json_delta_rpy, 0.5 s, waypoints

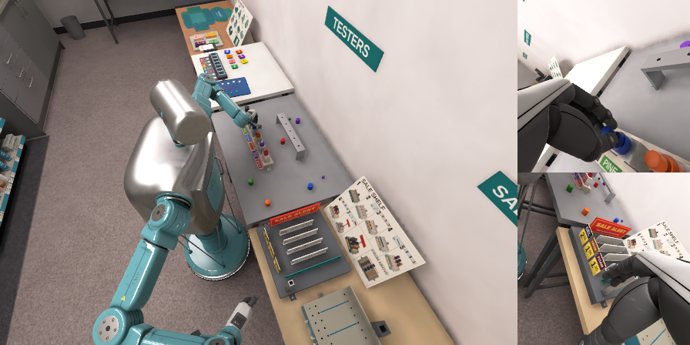R 279 -485 187, 0 0 -100, 51 86 0, 96, tips 15 -12 123, 24 105 124, 4 106 125. L 273 485 119, 8 21 -97, -15 -96 -22, 4, tips 16 -40 122, 24 -58 125, 6 -59 125. Base. Camera 355 -535 1114, -4 56 -83, 100 4 -2

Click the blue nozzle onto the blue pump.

{"right": {"position": {"x": 0.6, "y": 1.3, "z": 0.8}, "rotation": {"roll": 0.0, "pitch": 0.0, "yaw": -0.1}, "thumb": {"thumb_x": -0.1, "thumb_y": 0.0, "thumb_z": 0.0}, "index": {"index_x": -0.8, "index_y": 0.3, "index_z": -0.1}, "middle": {"middle_x": -0.1, "middle_y": 0.0, "middle_z": 0.0}}, "left": {"position": {"x": -1.6, "y": 1.4, "z": -17.9}, "rotation": {"roll": 3.1, "pitch": -2.2, "yaw": -0.1}, "grip": 0.00, "thumb": {"thumb_x": 2.0, "thumb_y": -17.3, "thumb_z": -6.1}, "index": {"index_x": -2.7, "index_y": 10.5, "index_z": -3.8}, "middle": {"middle_x": 0.0, "middle_y": 11.7, "middle_z": -4.5}}, "base": {"forward": 0.1, "left": 0.0, "turn_left": 0.0}}
